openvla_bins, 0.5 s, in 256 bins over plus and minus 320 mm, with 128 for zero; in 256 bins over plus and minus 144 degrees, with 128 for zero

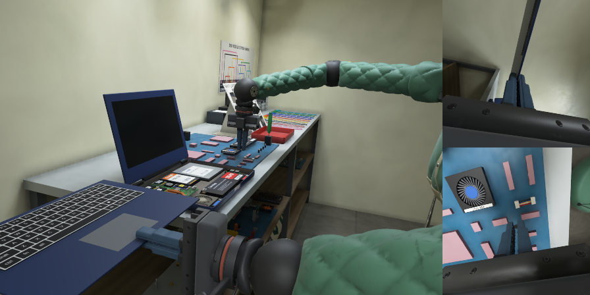R 76 -2 1246, -6 97 23, 93 14 -35, 7. L -113 135 501, -93 -13 35, 5 -97 -23, 3. Base. Camera 343, 6 -97 -23

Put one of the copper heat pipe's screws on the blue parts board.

154 118 175 128 128 128 0 128 128 128 128 128 128 0 128 128 128
